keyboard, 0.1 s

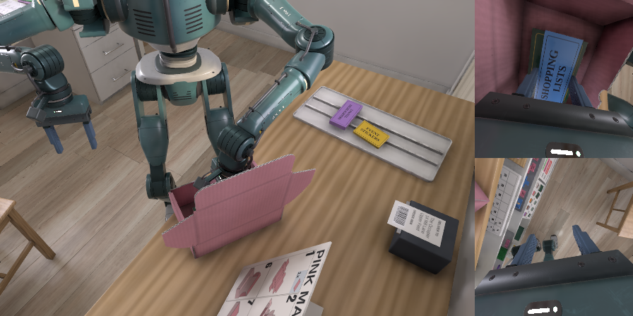R -393 585 559, 4 98 -20, -98 0 -18, 70. L -27 693 462, -12 99 -6, -46 0 89, 57. Base. Camera 744, 0 75 66, 100 0 0

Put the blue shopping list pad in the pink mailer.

L> f5 x12
